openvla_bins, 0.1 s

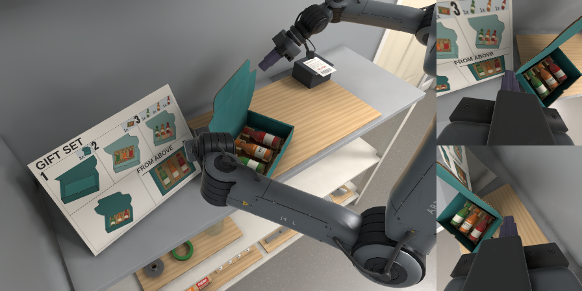R 153 -268 1080, -70 59 41, -22 -72 66, 0. L -51 -2 842, -22 -5 98, 95 -24 20, 0. Base. Camera 841, -1 -67 -74

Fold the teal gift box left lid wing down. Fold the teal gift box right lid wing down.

121 135 127 127 124 127 11 128 123 137 131 129 130 1 128 128 128
